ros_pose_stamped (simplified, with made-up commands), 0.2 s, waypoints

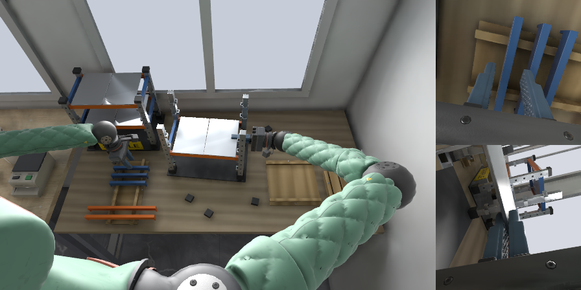R 776 -243 165, 1 100 0, 0 0 100, 4. L 669 195 80, 2 -19 -98, -100 -10 0, 32. Base. Camera 51 -285 1107, 58 9 -81, 11 -99 -3
right_pose: {position: {x: 0.7757, y: -0.2428, z: 0.1651}, orientation: {x: 0.002, y: 0.707, z: 0.707, w: 0.001}}
right_gripper: {position: 0.0038}
left_pose: {position: {x: 0.6687, y: 0.1953, z: 0.0803}, orientation: {x: 0.737, y: -0.669, z: 0.069, w: 0.064}}
left_gripper: {position: 0.0324}
base: {forward: 0.0000, left: 0.0000, turn_left: 0.000}

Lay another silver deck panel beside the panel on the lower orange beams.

right_pose: {position: {x: 0.7757, y: -0.2427, z: 0.1653}, orientation: {x: 0.003, y: 0.706, z: 0.708, w: 0.000}}
right_gripper: {position: 0.0000}
left_pose: {position: {x: 0.6696, y: 0.1893, z: 0.0569}, orientation: {x: 0.734, y: -0.667, z: 0.096, w: 0.087}}
base: {forward: -0.0001, left: 0.0000, turn_left: 0.000}
